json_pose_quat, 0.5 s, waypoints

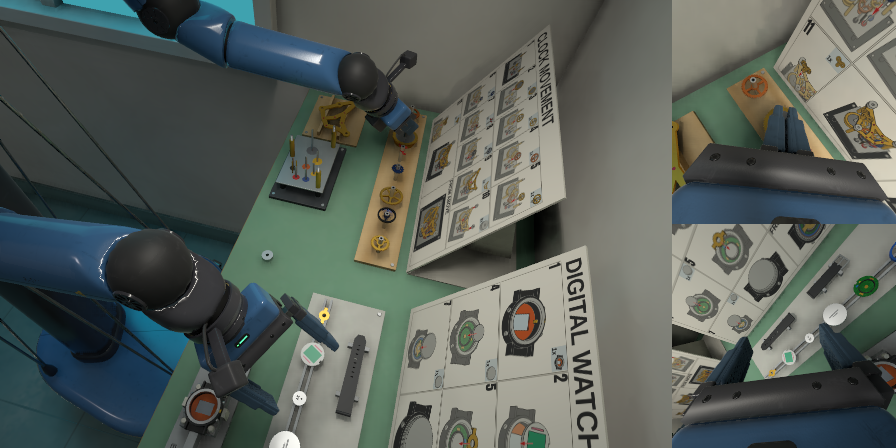R 468 -355 986, 60 -22 -77, -71 -59 -39, 94. L 706 173 912, 60 30 -74, 46 -89 0, 7. Base. Camera 478 -520 1520, 8 58 -81, 100 -6 5
{"right": {"position": [0.468, -0.355, 0.986], "rotation": [0.053, -0.825, 0.452, -0.336], "gripper": 0.094}, "left": {"position": [0.706, 0.173, 0.912], "rotation": [0.083, -0.907, -0.220, -0.349], "gripper": 0.007}, "base": [0.000, 0.000, 0.000]}

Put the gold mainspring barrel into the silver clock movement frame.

{"left": {"position": [0.693, 0.169, 0.984], "rotation": [0.083, -0.907, -0.221, -0.349], "gripper": 0.000}}
